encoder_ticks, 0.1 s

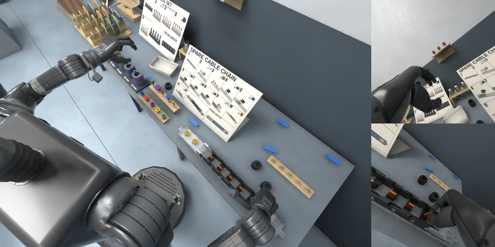R joints -28 20 48 124 40 -76 -5, 237 -503 62, 1 0 -100, 94 -34 1, 0, tips 15 39 125, 16 54 126, 7 45 64, -10 41 58, -22 41 52. L joints 26 57 -23 138 17 -53 50, 468 199 331, 68 -19 -71, -68 19 -71, 41, tips 15 -19 124, 24 -75 125, 6 -74 125, -10 -40 66, -22 -39 59. Torso joints 397. Base. Camera 73 -308 817, 39 25 -88, 49 -87 -3
1734,2274,2595,3454,2501,1185,1987,0,15,39,125,16,54,126,7,45,64,-10,41,58,-22,41,52,2341,2700,1781,3614,2239,1446,2619,41,15,-19,124,24,-75,125,6,-74,125,-10,-40,66,-22,-39,59,397,0,0,2048

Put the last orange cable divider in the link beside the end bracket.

1735,2261,2592,3455,2487,1199,1990,0,16,47,122,17,45,123,7,45,64,-10,41,58,-21,41,52,2341,2700,1781,3614,2239,1446,2619,41,15,-18,124,24,-75,125,6,-75,125,-10,-40,65,-22,-39,60,397,0,0,2048
